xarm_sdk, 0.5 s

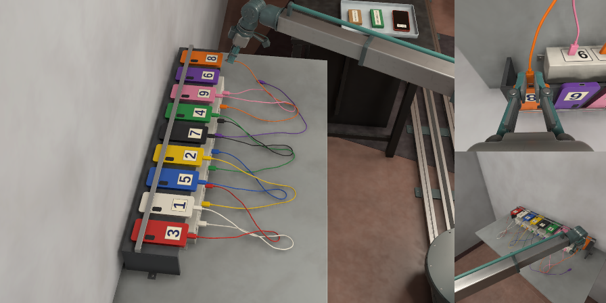R 1073 -392 126, 34 0 -94, 0 100 0, 12. Base. Camera 903 1226 1434, 8 -66 -75, -99 -11 0
arm.set_servo_cartesian([1073.2, -392.0, 126.4, 179.9, 19.7, 179.9])
arm.set_gripper_position(106)
base.move(0.0, 0.0, 0.0)

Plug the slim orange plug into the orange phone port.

arm.set_servo_cartesian([1088.5, -390.5, 126.4, 179.9, 19.7, 179.9])
arm.set_gripper_position(0)
base.move(0.0, -0.2, 0.0)
